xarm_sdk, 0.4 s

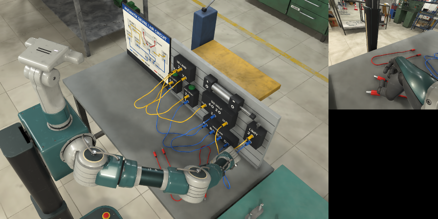R 444 -281 18, -38 -25 -89, -56 83 1, 11, tips 17 29 107, 18 65 108, 6 44 74, -10 40 66, -21 39 60. Base. Camera -71 -716 1277, 41 53 -74, 79 -61 0
arm.set_servo_cartesian([444.2, -281.4, 18.1, 179.6, -26.9, -145.6])
arm.set_gripper_position(94)
arm.move_thumb(17.2, 28.9, 106.8)
arm.move_index(17.8, 65.5, 108.1)
arm.move_middle(6.3, 43.6, 74.1)
arm.move_ring(-9.6, 40.2, 65.6)
arm.move_little(-21.4, 39.1, 59.6)
base.move(0.0, 0.0, 0.0)

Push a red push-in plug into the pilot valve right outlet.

arm.set_servo_cartesian([443.7, -282.0, 8.5, 179.7, -27.3, -145.1])
arm.set_gripper_position(97)
arm.move_thumb(17.0, 28.0, 107.0)
arm.move_index(17.6, 65.6, 107.4)
arm.move_middle(6.3, 43.6, 74.2)
arm.move_ring(-9.6, 40.2, 65.7)
arm.move_little(-21.2, 39.1, 59.7)
